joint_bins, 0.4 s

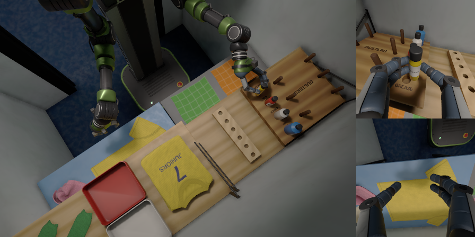R joints 28 -17 114 145 78 63, 320 -420 202, 0 0 -100, 0 100 0, 60, tips 0 -39 145, 12 38 146, -12 38 146. L joints 6 -10 122 47 -52 59, 600 221 424, 92 17 -36, 19 -98 0, 18, tips 0 17 145, 12 -18 146, -12 -18 147. Torso joints 769. Base. Camera 664 -231 1376, -16 10 -98, 57 82 0

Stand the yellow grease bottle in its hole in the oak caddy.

128 128 128 128 128 128 121 128 128 128 128 128 128 128 128 128 134 128 125 134 126 121 6 128 128 128 128 128 128 128 128 128 128 128 128 128
